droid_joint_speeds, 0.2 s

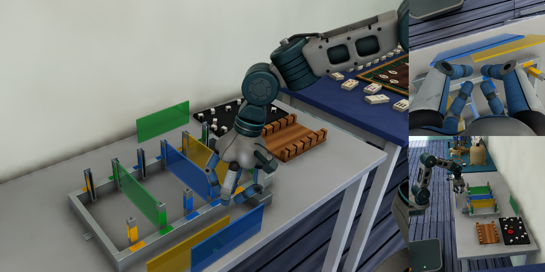R joints 49 -75 14 113 -12 44 7, 489 90 141, 6 19 -98, 88 45 14, 27, tips 0 -23 158, 23 0 158, 0 23 157, -23 0 158. Torso joints 584. Base. Camera 73 568 692, 61 -58 -54, -68 -73 2

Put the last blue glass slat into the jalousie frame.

[0.26, -0.10, -0.11, 0.32, -0.24, -0.16, -0.68, 0.83, 0.000, 0.000, 0.000, 0.000, 0.000, 0.000, 0.000, 0.000, 0.000, 0.000, 0.000, 0.000, 0.000, 0.000, 0.000, 0.00]
